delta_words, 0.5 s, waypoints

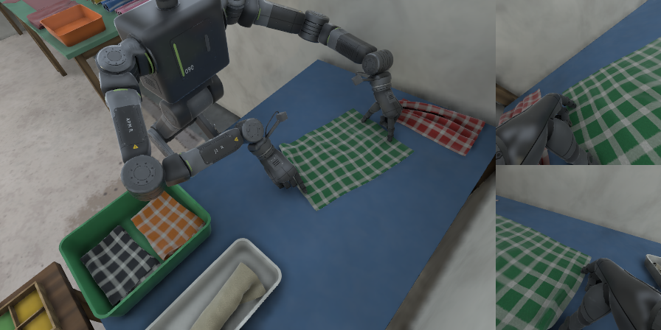R 59 728 501, 29 94 17, 52 0 -85, 72, tips 15 -12 123, 15 105 124, 7 44 74, -10 40 66, -22 39 59. L 368 728 684, -15 98 -9, -52 0 86, 72, tips 15 12 123, 15 -105 123, 6 -44 75, -10 -40 66, -22 -39 60. Base. Camera 740, -9 79 61, 99 12 0

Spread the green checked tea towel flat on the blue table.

R left 1 down 1 near 2 ccw 1 open 1t500500500i500504498m500500500r500500500l500500499 L right 1 close 5t499499500i499508502m500500500r500500500l500500500 B500500500
